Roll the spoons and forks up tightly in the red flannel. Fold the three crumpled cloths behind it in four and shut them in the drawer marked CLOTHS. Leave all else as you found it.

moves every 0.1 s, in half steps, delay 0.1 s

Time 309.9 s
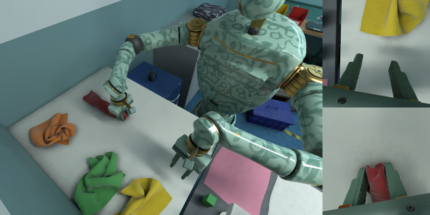C553 R461657350500600500448500415029e470600423 L521637282469591471430499571043e605590273

R500500500500500500490
hold
R500500500
R500500500498500501491
hold
R499500498500500500500
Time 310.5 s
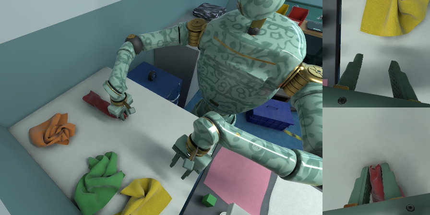C553 R461657350500600500448500415017e470600422 L521637282469591471430499571043e605590273

hold
hold
R501500502
R501500502500500500496
R500500500
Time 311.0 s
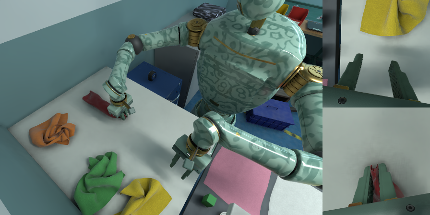C553 R461657350500600500448500415011e470600422 L521637282469591471430499571043e605590273

hold
hold
hold
R500500500498500501490
hold
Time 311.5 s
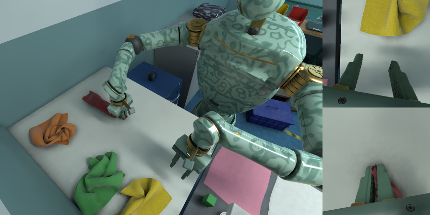C553 R461657350500600500448500415005e470600422 L521637282469591471430499571043e605590273

R500500500500500500500
hold
hold
R501500502
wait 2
R501498502500500500510
R501496502500500500509
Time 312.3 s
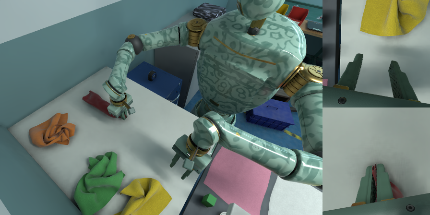C553 R461657350500600500448500415005e470600422 L521637282469591471430499571043e605590273

R500494500
R502492499
hold
hold
hold
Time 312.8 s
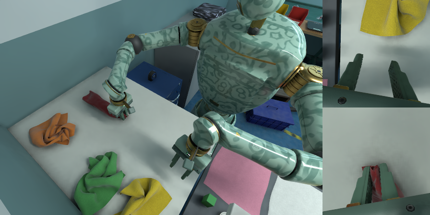C553 R461656350500600500448500415014e470599422 L521637282469591471430499571043e605590273

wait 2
R501480502500500500504
R501458502500500500514
R500436500
R495430504500500500512
R471442518498502501500
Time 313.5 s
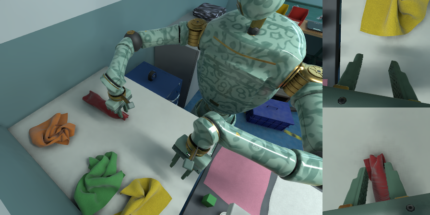C553 R461646350500600500448500415040e470595422 L521637282469591471430499571043e605590273

R447460533498502501508
R432476543498502501500
R429484542498502501508
R428488544498504501500
R429490545497504502509
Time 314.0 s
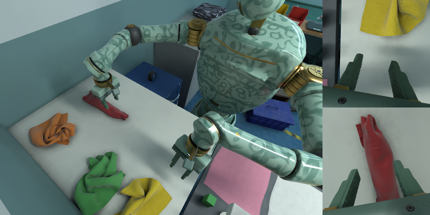C553 R445638359499600498447498416056e469591428 L521637282469591471430499571043e605590273

R428496548
R428498548498502501509
R427502546500504503500
R429506545499504506507
R430512547
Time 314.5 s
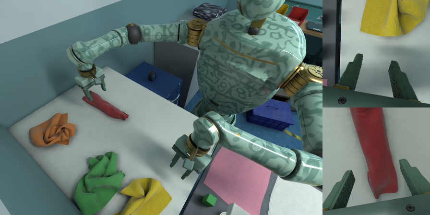C553 R426638371498600497444496417081e469591432 L521637282469591471430499571043e605590273

R432516546501502504505
R439518539501502504500
R449516532501502504500
R461512525501502504500
R473508518
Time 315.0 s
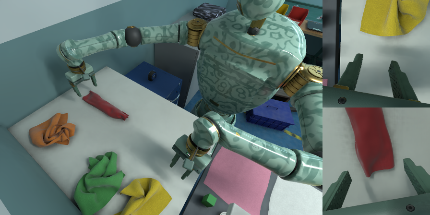C553 R410642381496600497443496418086e469592429 L521637282469591471430499571043e605590273

R486504508
R496500501500500503503
hold
hold
hold
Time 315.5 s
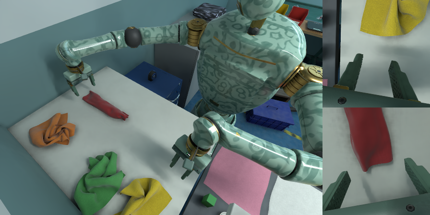C553 R407643383494600497442495418089e469593427 L521637282469591471430499571043e605590273

hold
R501516502502500499500
R502532499505500496500
R502538499505500496500
R502536499504500499500
R501536502504500499500
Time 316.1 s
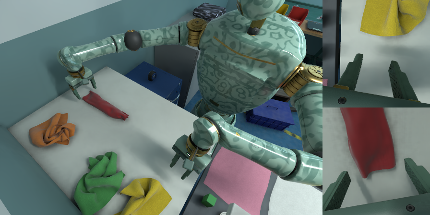C553 R407650383497600500442498418089e470595424 L521638282469591471430499571043e605590273

R501534502
R500522500502500499500
hold
hold
hold
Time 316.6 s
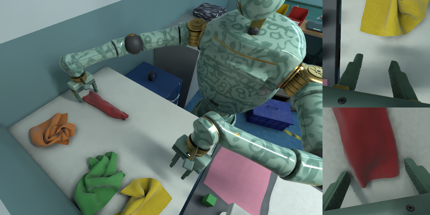C553 R407656383498600502442500418089e470597420 L521637282469591471430499571043e605590273

R501498502500500500495
hold
R502500499
hold
hold
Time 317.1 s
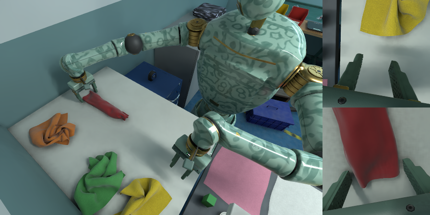C553 R407656383498600502442500418084e470597420 L521637282469591471430499571043e605590273

hold
R501498502500500500488
hold
R500498500
hold
R500498500500500500488
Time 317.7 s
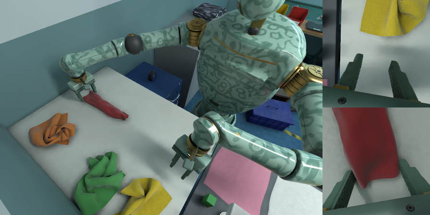C553 R407656383498600502442501418072e470597420 L521637282469591471430499571043e605590273

hold
hold
hold
R501498502498500501490
R500498500498500501490
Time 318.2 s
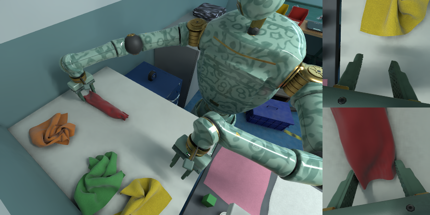C553 R407656383498600502442501418050e470597419 L521637282469591471430499571043e605590273

R500498500500500500497
R502498499
hold
hold
hold
R500498500500500500490
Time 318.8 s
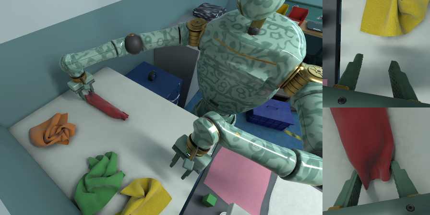C553 R407656383497600502442500418047e470597419 L521637282469591471430499571043e605590273

hold
R500498500500500500497
hold
R501498502500500500490
hold
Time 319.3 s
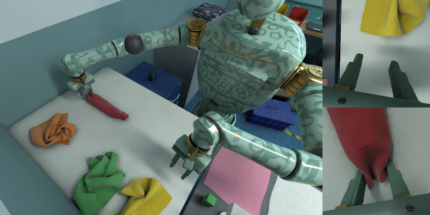C553 R407656382498600502442500418034e470597419 L521637282469591471430499571043e605590273

hold
hold
R502500499500500500490
hold
R500498500500500500497
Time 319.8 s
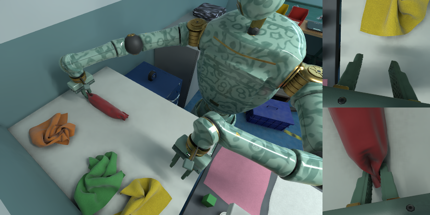C553 R407656382498600502442501418014e470597419 L521637282469591471430499571043e605590273

hold
R500498500500500500495
hold
hold
hold
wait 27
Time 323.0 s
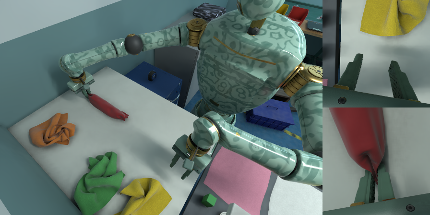C553 R407656382498600502442501418007e471597418 L521637282469591471430499571043e605590273

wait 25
R501498502498500501503
R501496502498500501513
hold
R502496499
hold
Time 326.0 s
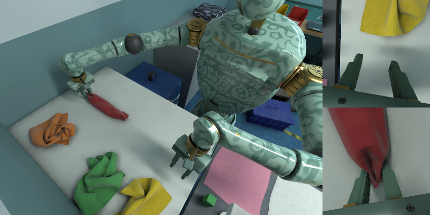C553 R407656382497600502442500418020e470597419 L521637282469591471430499571043e605590273

hold
hold
R501474502500500500503 L502490503
R501448502500500500510 L505480506
R501420502e495460504 L509466508498504501500
R500408500500502500500e496450498 L509460511497508502500
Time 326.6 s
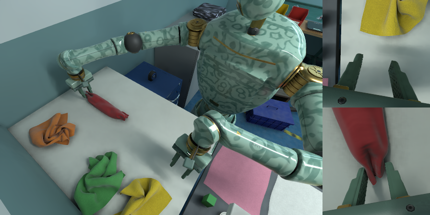C553 R407650382497600502442500418030e470595420 L521636282469591471430500571043e605589273

R502414496496510501500 L512454519495516506500
R501436492490520500500 L513452523492524509500
R500458490486528501500 L510458523490528513500
R500472487484532502503 L506470521491528512500
R501482484484532502500 L503480518493526511500
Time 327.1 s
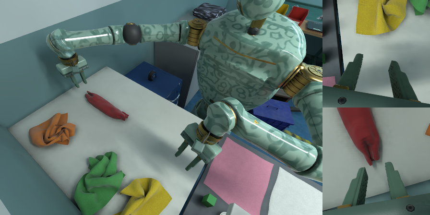C553 R407632381496600496432494427030e469586422 L524624287458586471443500582043e610585271

R501486484484532502500 L502484516494524512500
R502488486485532504500 L503486513494524512500
R500488487486534505500 L503484513494524512500
R500492487486534505500 L501486514495526514500
R499494486486534505500 L502488516497526512500
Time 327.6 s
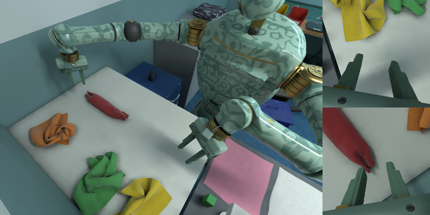C553 R407628377490598484414483452033e469586430 L524620291444579477463500593043e617589269

R499492486486534505500 L502488516497524512500
R499492486486532505500 L502486516497524512500
R500494487486532505500 L502486516498526514500
R501496484488534504503 L502488516498528514500
R499498486488534501500 L502488519498528514500
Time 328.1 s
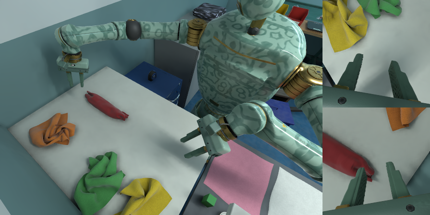C553 R406626373479595477405475483033e469587435 L524617295431572490486500599043e624593268

R499498486488534501500 L502486519501528514500
R496498485487534500500 L503486523503530513500
R496498485486534498503 L503484523503532513500
R498500484486534498500 L502486526501532514500
R498500484486534495500 L502486526504532515500
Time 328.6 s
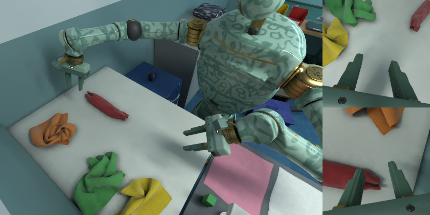C553 R405626369471592475405475517039e469588436 L525613300423563510513500599043e631598268

R495500484485532494500e501492494 L502486526504534515500
R495500484484530495505e500496497 L502488526505534514500
R496500485482530496500 L502488529505534514500
R496502485481530495503 L502488529505534514500
R495504484479530496500 L501488527506534511500
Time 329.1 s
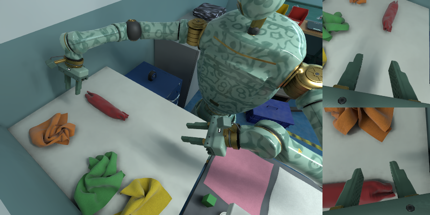C553 R404626364467590471413484547044e469588435 L525610307423552536543500591043e634602269

R495506484480528498500 L501488527506534511500
R495504486482522496500 L501490527507530509500
R497504490483518498503 L500492523507526509500
R498504491487514500500 L501494517505520506500
R498502494490510500500 L503496513504514505500
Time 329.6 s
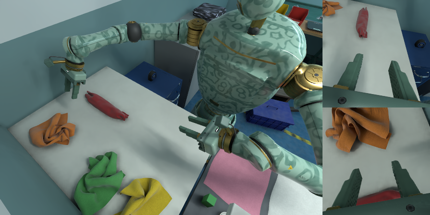C553 R403628360463586464427497568050e469590436 L525608314432542560566500575043e630608271

L503498508501508502500
L501498502
hold
hold
R499504496500508500497
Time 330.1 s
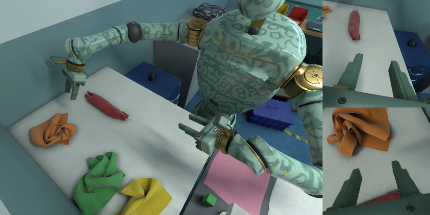C553 R402628359462584462430500571050e469591437 L525607316436540565571500570043e628609271

R493510491498518501495
R488516484498528504500
R485522484498534504496
R482528481496536505500
R478534479498536507497
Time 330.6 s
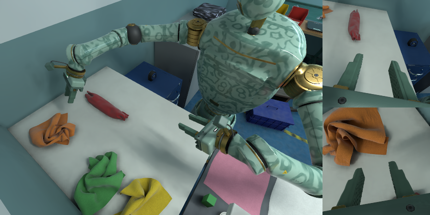C553 R400632356454583469444500583041e469592432 L525607316436541565571500570043e628609271

R473542475498532507500
R470546475498526507500
R466550479499516506500
R465550481499506506500
R471546485
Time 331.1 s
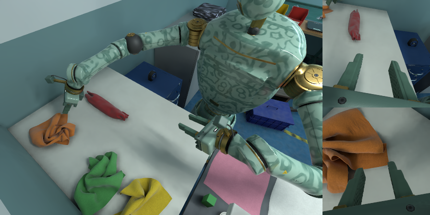C553 R393644350444580480467500594038e471596416 L525607316436541565571500570043e628609271

R477540490498500504500
R485530494
R492522499
hold
R500504500
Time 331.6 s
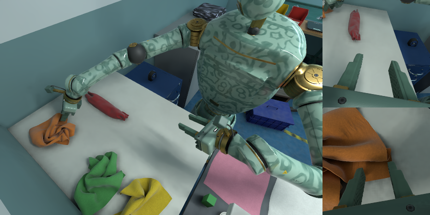C553 R387654347442579480467500595038e475600404 L525607316436541565571500570043e628609271

hold
hold
R501498502
hold
hold
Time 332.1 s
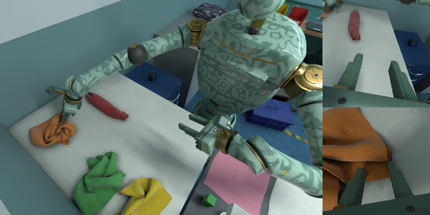C553 R387655347442579480467500595038e475601403 L525607316436541565571500570043e628609271

R500502500
R500504500
hold
hold
hold
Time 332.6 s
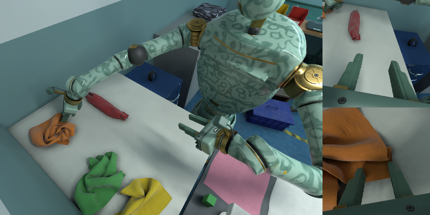C553 R387656347442579480467500594038e476601403 L525607316436541565571500570043e628609271

R501500502
R501502502
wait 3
R500502500500500500494
hold
R502502496502500499495
R504502495
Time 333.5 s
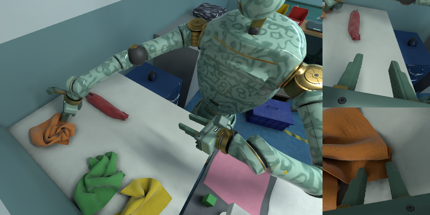C553 R387656347442579480467500595032e476601402 L525607316436541565571500570043e628609271

R504502492500500500494
R504502495
R504502495500500500495
R504502495
R502502493500500500495
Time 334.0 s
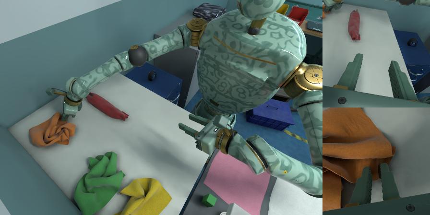C553 R388656346442579480467500595016e477601400 L525607316436541565571500570043e628609271

R502502493
R504502492500500500497
R504500492
R504500495
R502500496
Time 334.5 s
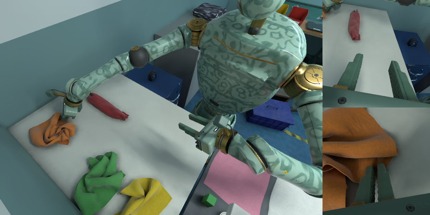C553 R388656344442579480467500595007e478601397 L525607316436541565571500570043e628609271

hold
hold
R502502499500500500497
hold
hold
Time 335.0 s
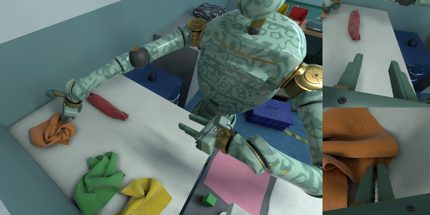C553 R388656344442579480468500595003e478600396 L525607316436541565571500570043e628609271

hold
R502500499499500498497
hold
hold
R503500500500498500504
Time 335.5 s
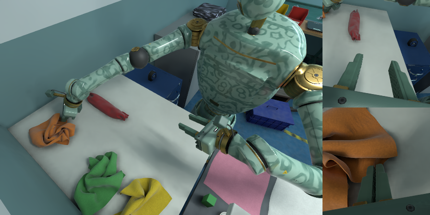C553 R388656343442579480468500595002e479600396 L525607316436541565571500570043e628609271

hold
R501500502500500500500
hold
hold
R504482502500496500500
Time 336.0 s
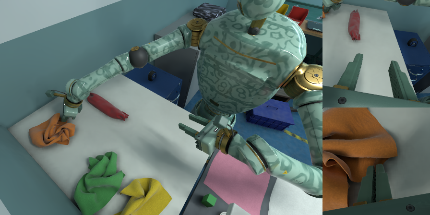C553 R389656343442579480467500594002e478601397 L525607316436541565571500570043e628609271

R508462504500490503500
R512436509498484504500e465476585
R516420511496480505500e469468585
R515412509495478506500e478468576
R512410506495478509500e485470562
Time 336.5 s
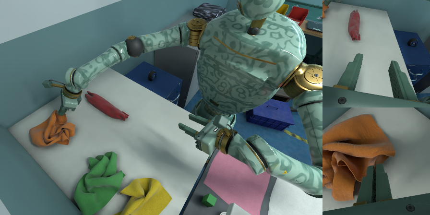C553 R391642345442576472456500590002e472597413 L525607316436540565571500570043e628609271

R509410505495478509500
R508408504493476508500
R508410504493478508500
R508408504492482509500
R509410505493484511500
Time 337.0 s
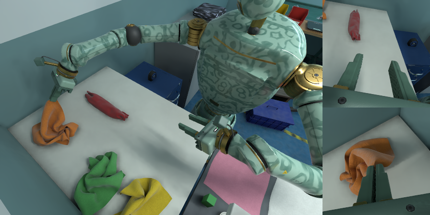C553 R393618346443569456439500580002e469590426 L525607316436541565571500570043e628609271

R511410504492484509500
R514410502492486509500
R515410503492488509500
R518410501492490509500e502472519
R518412501492490509500e502470516
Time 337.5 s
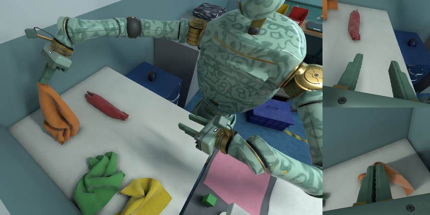C553 R396595347443561444430500571002e469584433 L525607316436541565571500570043e628609271

R522412498491490507500
R524412499489490509500
R526412498489492509500
R526414498491492507500
R532416495491492507500
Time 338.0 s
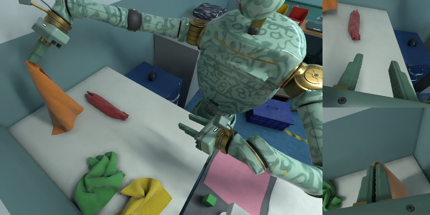C553 R402571347444551435424501566002e469577436 L525607316436541565571500570043e628609271

R536416495492492509500
R539418492491494507500
R543420490491494507500
R546424487491494507500e506472501
R549426485492494506500
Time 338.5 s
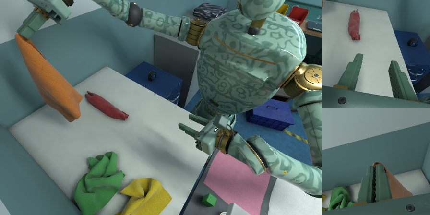C553 R412550345445541428421500561002e470571436 L525607316436541565571500570043e628609271

R546434487494496505500
R539446488494496505500
R530462490495498504500
R522472493497498502500
R513484497
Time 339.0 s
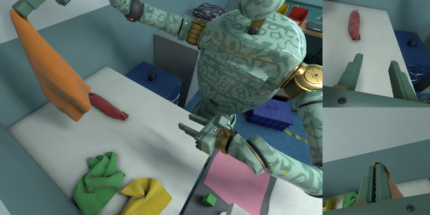C553 R422536341446535424419500558002e472565434 L525607316436541565571500570043e628609271

hold
R501498502
R501498502498500501500
hold
hold
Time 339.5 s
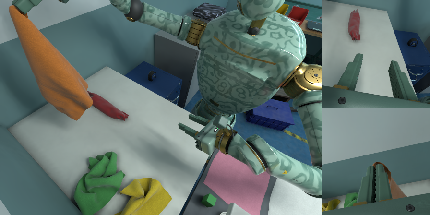C553 R423535341446534423418500558002e472564434 L525607316436541565571500570043e628609271

hold
hold
hold
hold
hold
